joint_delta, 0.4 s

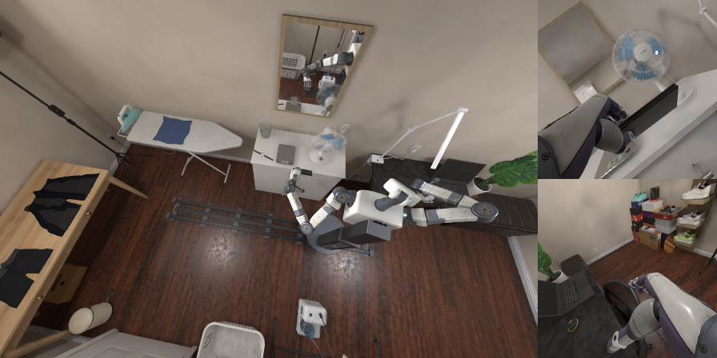R joints -16 130 15 143 83 -100 -145, 366 -424 381, 60 -41 -69, -66 -74 -13, 96, tips 15 -12 123, 21 106 124, 4 106 125, -13 107 122, -28 104 102. L joints -50 17 70 118 121 -51 -66, 259 539 255, 69 -4 -72, -72 5 -69, 5, tips 15 -37 123, 19 -59 125, 4 -57 125, -13 -55 121, -28 -57 109. Torso joints 697. Base. Camera -473 589 1645, 38 11 -92, 34 -94 3

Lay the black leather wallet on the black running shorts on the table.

R503497497501498500498500 L499498501502501500501495t498479491i501517493m501507496r501503499l500499500 B478627500
